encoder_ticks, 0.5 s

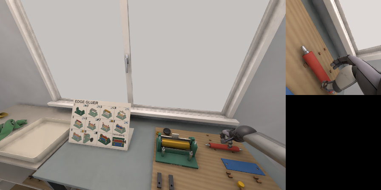R joints 121 56 38 70 -87 -38 14, 610 -425 853, -1 -24 -97, 100 -3 0, 46, tips 13 10 104, 20 68 106, 5 68 105, -8 34 55. Torso joints 660. Base. Head 9 26. Camera 142 12 1365, 89 14 -43, 15 -99 0
3424,2680,2480,2848,1053,1613,2208,46,13,10,104,20,68,106,5,68,105,-8,34,55,660,0,0,2048,2149,2341

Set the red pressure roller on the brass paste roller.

3361,2667,2464,2834,1047,1688,2228,46,13,10,104,20,69,106,5,68,105,-8,34,55,660,0,0,2048,2149,2341
